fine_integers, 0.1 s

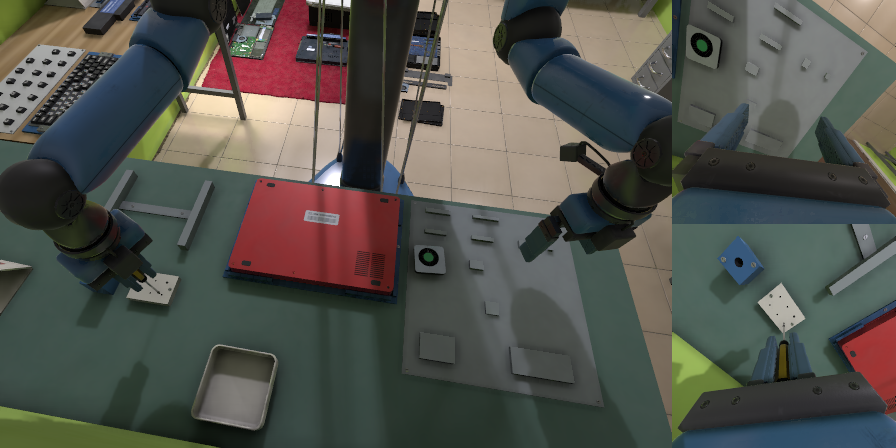R 625 -319 99, 0 0 -100, -90 43 0, 18. L 480 339 135, 0 0 -100, -30 95 0, 94. Base. Camera 794 19 633, -51 -7 -86, -16 99 2
62491,-31876,9912,16723,-26567,5,1755,47975,33911,13537,-4740,31039,-8,9400,0,0,0

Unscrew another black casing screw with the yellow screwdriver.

62428,-31927,9475,16732,-26563,10,0,47969,33900,13542,-4739,31039,-7,9400,12,-15,1
